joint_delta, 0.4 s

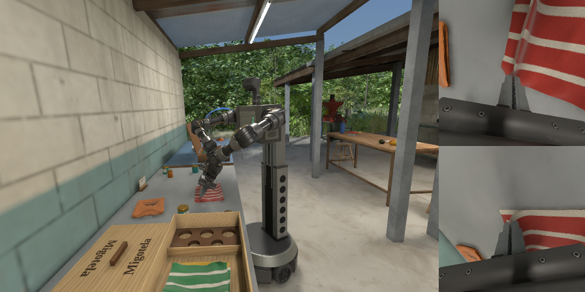R joints 83 5 -126 105 -62 -43 118, 494 -97 49, 47 -2 -88, -84 31 -45, 2. L joints 80 29 -119 92 -30 -20 34, 588 155 49, 38 -28 -88, -84 30 -45, 2. Torso joints 820. Base. Camera 978 1342 602, -40 -90 -19, -91 42 -5

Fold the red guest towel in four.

R500500500499500500499515 L500500500499500500500515
